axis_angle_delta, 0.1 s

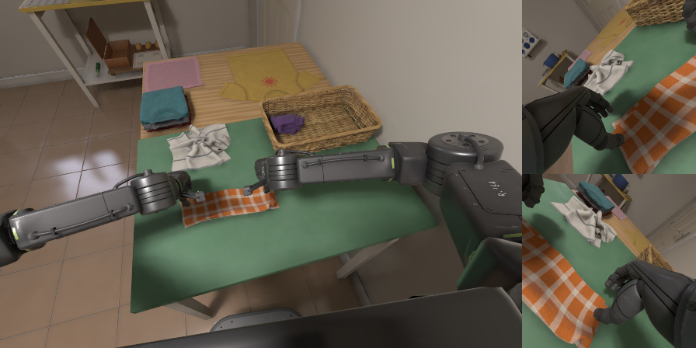R 481 -66 852, -1 0 -100, 99 16 0, 40, tips 12 13 104, 17 66 106, 3 66 106, -11 66 102, -23 68 92. L 471 146 852, 0 0 -100, -100 0 0, 39, tips 13 -14 104, 18 -65 105, 3 -65 105, -10 -66 102, -23 -68 92. Base. Head -8 55. Camera 125 -9 1412, 57 -8 -82, -14 -99 0

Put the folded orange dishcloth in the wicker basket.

right position: 0.4 -0.2 -1.0; rotation: -0.03 0.12 -0.99 0.5; gripper: 4.0; thumb: 0.0 0.0 0.0; little: 0.0 0.0 0.0
left position: 0.3 0.0 -1.0; rotation: 0.36 0.02 -0.93 0.1; gripper: 4.0; thumb: 0.0 0.1 0.0; index: 0.0 0.0 0.0; middle: 0.0 0.0 0.0; ring: 0.0 0.0 0.0; little: 0.0 0.0 -0.1
base: 0.0 0.0 0.0
